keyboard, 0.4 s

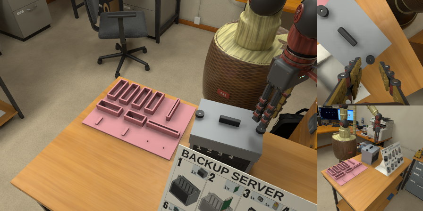R 306 477 426, 0 100 -1, 86 0 51, 41. Camera 737, 1 72 69, 100 -2 0

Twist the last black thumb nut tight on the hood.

> r65 z20
